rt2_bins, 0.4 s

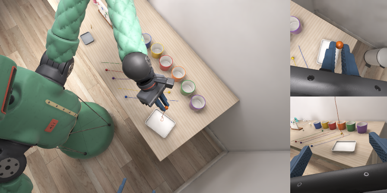R 635 -155 1025, 5 100 -7, 100 -4 4, 110. L 638 158 1138, 56 -24 -79, -32 -94 5, 12. Camera 628 -24 1781, -10 29 -95, 95 31 -1

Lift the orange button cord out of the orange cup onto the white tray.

0 128 128 128 128 128 128 0 128 127 114 128 128 127 255
